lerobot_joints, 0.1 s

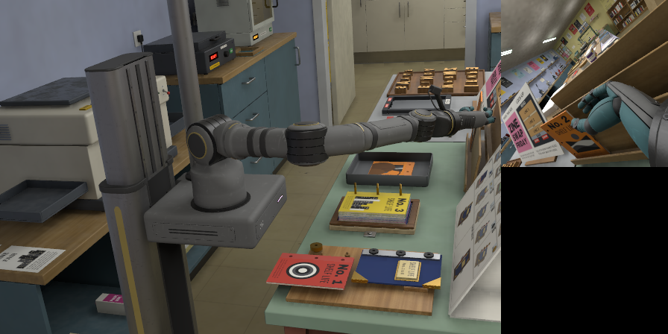R joints 24 86 83 77 19 -7 -5, 658 321 138, 13 99 -4, 98 -14 -17, 21, tips 13 23 104, 18 56 105, 3 56 105. Torso joints 503. Base. Camera 635 -1274 588, -34 88 -34, 94 32 -10
{"j1.pos": 24.0, "j2.pos": 85.6, "j3.pos": 82.7, "j4.pos": 76.9, "j5.pos": 18.7, "j6.pos": -6.7, "j7.pos": -5.1, "grip.pos": 26, "thumb_x.pos": 12.9, "thumb_y.pos": 22.6, "thumb_z.pos": 104.2, "index_x.pos": 17.9, "index_y.pos": 56.0, "index_z.pos": 105.3, "middle_x.pos": 3.4, "middle_y.pos": 56.3, "middle_z.pos": 105.0, "t1.pos": 503.0, "forward.pos": 0.0, "left.pos": 0.0, "turn_left.pos": 0.0}

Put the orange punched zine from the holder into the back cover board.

{"j1.pos": 23.7, "j2.pos": 86.1, "j3.pos": 83.0, "j4.pos": 76.6, "j5.pos": 18.2, "j6.pos": -7.0, "j7.pos": -5.2, "grip.pos": 26, "thumb_x.pos": 13.6, "thumb_y.pos": 22.6, "thumb_z.pos": 104.4, "index_x.pos": 17.9, "index_y.pos": 56.2, "index_z.pos": 105.3, "middle_x.pos": 3.5, "middle_y.pos": 56.6, "middle_z.pos": 105.1, "t1.pos": 503.0, "forward.pos": 0.1, "left.pos": 0.1, "turn_left.pos": 0.0}
